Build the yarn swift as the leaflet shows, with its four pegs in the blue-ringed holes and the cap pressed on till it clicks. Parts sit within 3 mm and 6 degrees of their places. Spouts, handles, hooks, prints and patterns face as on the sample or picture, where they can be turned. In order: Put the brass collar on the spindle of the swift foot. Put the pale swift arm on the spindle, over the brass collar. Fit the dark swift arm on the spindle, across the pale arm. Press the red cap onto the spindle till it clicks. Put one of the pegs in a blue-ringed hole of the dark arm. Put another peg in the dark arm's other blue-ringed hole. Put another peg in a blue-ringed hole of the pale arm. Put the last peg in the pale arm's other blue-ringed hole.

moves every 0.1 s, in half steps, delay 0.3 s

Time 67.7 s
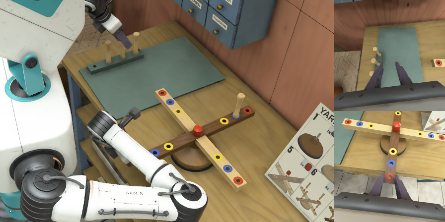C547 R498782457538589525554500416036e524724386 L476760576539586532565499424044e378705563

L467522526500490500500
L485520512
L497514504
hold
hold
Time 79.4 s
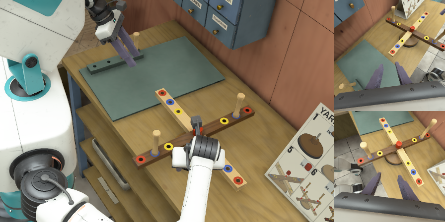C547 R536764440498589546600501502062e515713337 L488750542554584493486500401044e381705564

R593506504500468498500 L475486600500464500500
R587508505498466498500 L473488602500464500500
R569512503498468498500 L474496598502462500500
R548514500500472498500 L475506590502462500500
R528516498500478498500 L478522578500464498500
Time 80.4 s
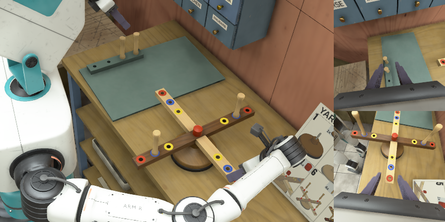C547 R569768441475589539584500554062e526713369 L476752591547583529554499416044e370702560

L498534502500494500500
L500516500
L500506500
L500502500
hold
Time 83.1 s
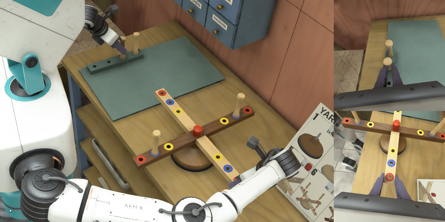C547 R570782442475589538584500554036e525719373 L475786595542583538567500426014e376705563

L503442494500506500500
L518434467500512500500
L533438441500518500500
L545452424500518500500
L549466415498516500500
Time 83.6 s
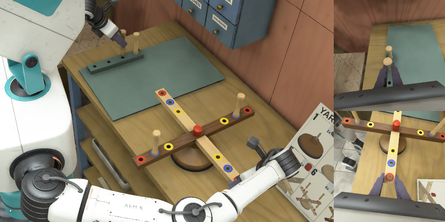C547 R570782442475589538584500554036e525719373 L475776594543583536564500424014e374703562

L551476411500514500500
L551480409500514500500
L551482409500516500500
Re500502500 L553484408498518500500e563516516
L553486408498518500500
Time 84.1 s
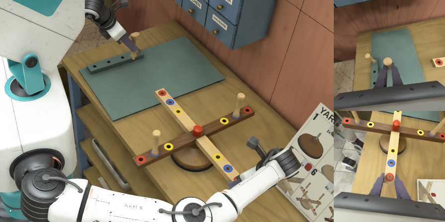C547 R570782442475589538584500554036e525719373 L488765571548583530552500415014e380706564

L553484408500518498500
L550488407500520498500
L550486407500520500500
L552484406500520500500
L553484408498520500500e591508490
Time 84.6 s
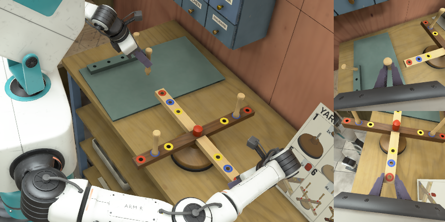C547 R570782442475589538584500554036e525719373 L501761546552583521537500407014e398711568

L551484409498520500500e591504484
L550484407500518498500e590498480
L550486405500520498500e591498472
L550486407500520500500
L551484409498520500500
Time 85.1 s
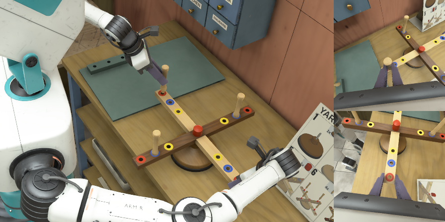C547 R570782442475589538584500554036e525719373 L515756520555583510519500402014e423714566

L549484409498518498500
L550484407500518498500
L550484407500520498500
L550486407500518500500
L551486409500516498500
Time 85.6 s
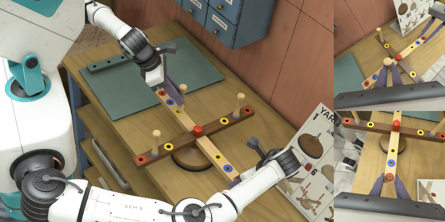C547 R570782442475589538584500554036e525719373 L528752494556583500501500400014e447714556

L555490410500514498500
L557496412500516498500
L562504417498518498500
L569514426498520498500
L572530446500518498500
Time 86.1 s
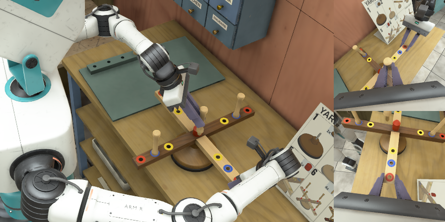C547 R570782442475589538584500554036e525719373 L542749469555583492485500401014e466711539

L568544465500514498500
L554546479500512498500
L535540489500508498500
L516526498
L504516501
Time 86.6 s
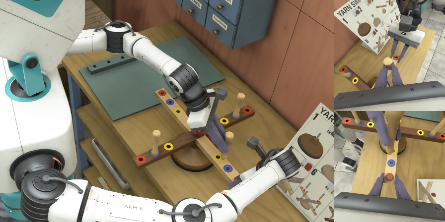C547 R570782442475589538584500554036e525719373 L560756452553583483470500405014e476713522

hold
hold
hold
L500502500
L502508498500500502500
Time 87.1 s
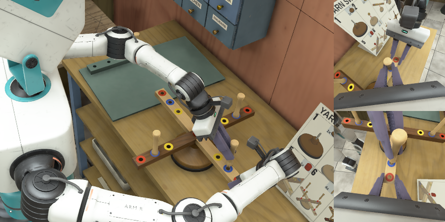C547 R570782442475589538584500554036e525719373 L563762451553583482468500405014e477717519

L502512498
L502512498
L500510500
L500510500
L500512500
L500512500
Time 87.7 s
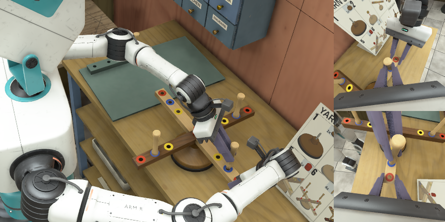C547 R570782442475589538584500554036e525719373 L564764451553583482468500405014e477717518

L500512500
L500514500
L500514500
L500512500
L502512500
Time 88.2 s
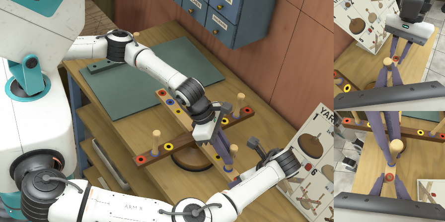C547 R570782442475589538584500554036e525720373 L564767451553583482468500405014e477719518

L500514500
L500518502
L500518502
R500500500500500500500 L500500500
hold
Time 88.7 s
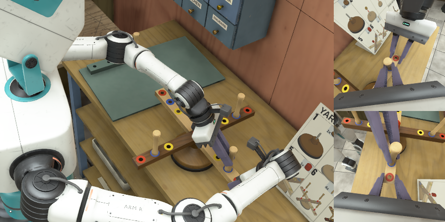C547 R570783442475589538584500554036e525720373 L563768451553583482468500405014e477720518

L502500500
hold
hold
hold
L500500500500500500530
hold
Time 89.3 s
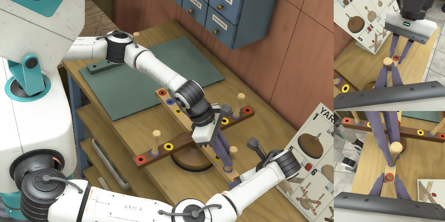C547 R570783442475589538584500554036e525720372 L564769451553583482468500405014e477720518

hold
hold
hold
hold
hold
hold
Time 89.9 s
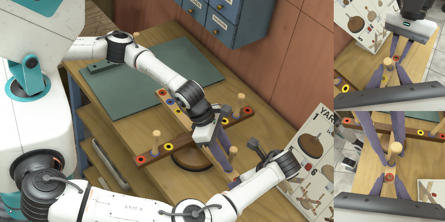C547 R570783442475589538584500554036e525720372 L564769451553583482468500405044e477720518

L500490500
L498478502
L481466507
L462460515
L439460530
L425466544
L428476566
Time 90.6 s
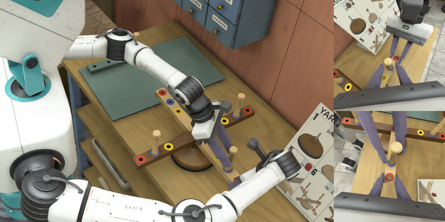C547 R570783442475589538584500554036e525720372 L562764452553583482468500405044e477718519

L438488581
L445496592500498502500
L450500595500494502500
L454502599500486502500
L459504600500480502500
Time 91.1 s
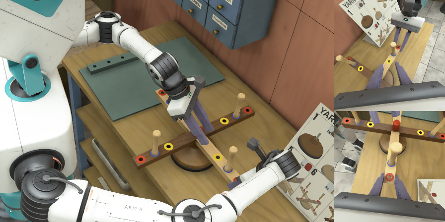C547 R570783442475589538584500554036e525720372 L545756466553583482468500405044e466716538

L459504602501476504500
L459504602499474504500
L459504602498472502500
L459504602500472502500e430488533
L459502602500470502500
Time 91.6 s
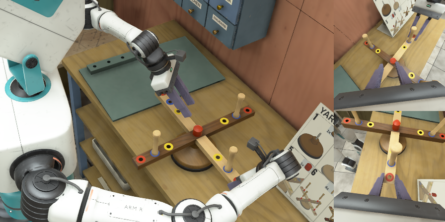C547 R570783442475589538584500554036e525720372 L533756494554583490482500402044e447717555

L459502602500468502500
L459502602501468504500
L457504602501468504500
L457504602500468502500
L457502602500468502500
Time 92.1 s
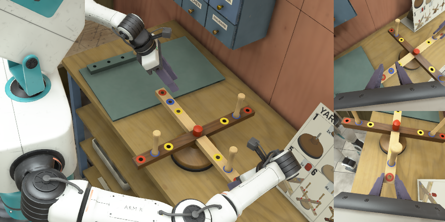C547 R570783442475589538584500554036e525720372 L522757522554584504509499400044e427715565

L457502602500468502500
L457504600500468502500
L457504600500468502500
L455502603500468502500e458484499
L455502601500470502500
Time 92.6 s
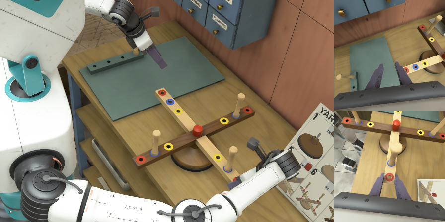C547 R570783442475589538584500554036e525720372 L510758550549585519539499408044e410713568

L457502600500474502500
L456506598500478502500
L456506598500478502500
L458508594500476502500
L462514584500476502500
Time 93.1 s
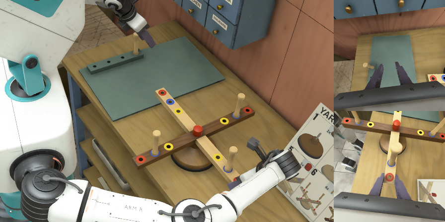C547 R570783442475589538584500554036e525720372 L498759578540586531563499422044e398710568

L473518558502478500500
L486520530502484500500
L493518511500490502500
L498514502
hold
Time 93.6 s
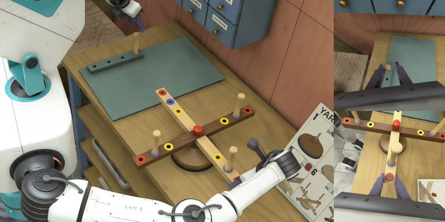C547 R570783442475589538584500554036e525720372 L489762602532587539578499437044e393710567

hold
L502500500
L502500500
hold
hold
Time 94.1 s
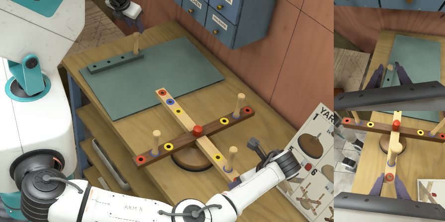C547 R570783442475589538584500554036e525720372 L488765603529587540581500441044e394711567

L500506500
L500516500
L500532500502500498500
L500544500
L500556500
L500562500
L500558500
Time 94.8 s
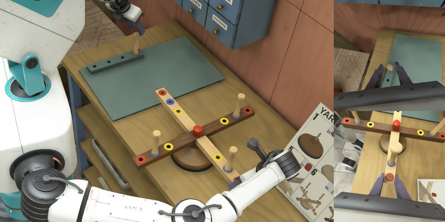C547 R570783442475589538584500554036e525720372 L488769603530587540581500441044e393711567

L500548500
L500532500
L500518500500500500460
L500510500500500500460
L500504500500500500460
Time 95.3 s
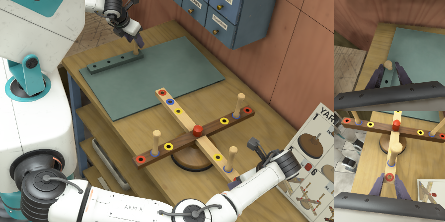C547 R570783442475589538584500554036e525720372 L488784603530586541581500441044e394714567

hold
L500500500
L500500500500500500471
hold
hold
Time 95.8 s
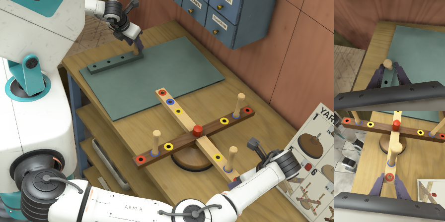C547 R570783442475589538584500554036e525720372 L488787603530586541581500441029e394714567

hold
L500490500
L500478500
L500460498500502500500
L503444494500506500500
L512436470500512500500
L525436442500520500500
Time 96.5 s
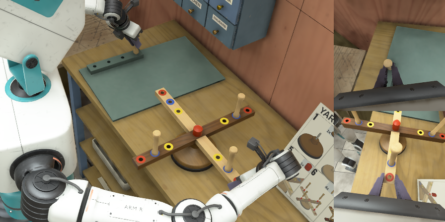C547 R570783442475589538584500554036e525720372 L488784603530586541581500441014e394714567

L532450421500520500500
L539466410500518500500e523494505
L540478406500518500500
L538482406498516500500
L538486404498518500500
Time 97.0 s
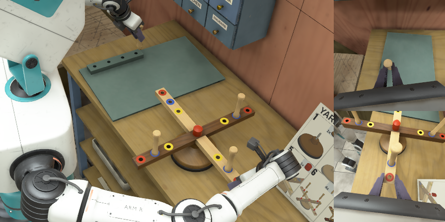C547 R570783442475589538584500554036e525720372 L492769592535586537572500431014e393712567

L540486404500520500500
L540486404500520500500
L540486404498520500500
L540486404498520500500
L540486404500518500500
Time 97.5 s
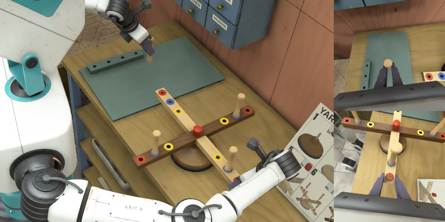C547 R570783442475589538584500554036e525720372 L502764565541586530560500420014e404713568

L538488404500516500500e573500488
L538490404500514500500
L537492409498514500500
L533498415498514500500
L526506436500514498500
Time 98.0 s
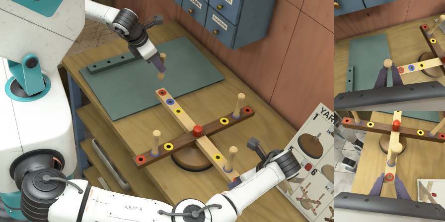C547 R570783442475589538584500554036e525720372 L513760539545586523545500411014e422715566

L517512459500514498500
L508514481
L501512494
L500508500500502500500
hold
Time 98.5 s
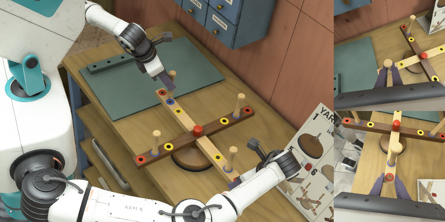C547 R570783442475589538584500554036e525720372 L520760519548586516533500405014e436717561

hold
hold
L500502500500498500500
L500506502
L500510502500498502500
L500510502
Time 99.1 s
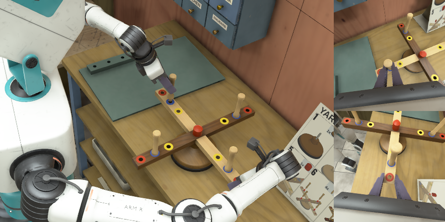C547 R570783442475589538584500554036e525720372 L520762518548586515531500405014e436717561

L500510500
L500512500
L500512500
L500512500
L500512500
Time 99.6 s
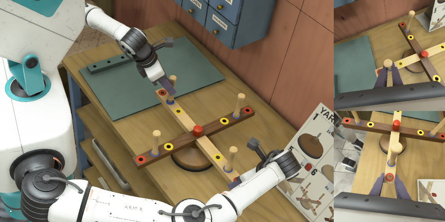C547 R570783442475589538584500554036e525720372 L521764519547587516532500405014e437718561

L500514500
L500514500
L500512500
L500512500
L500516500500500500500
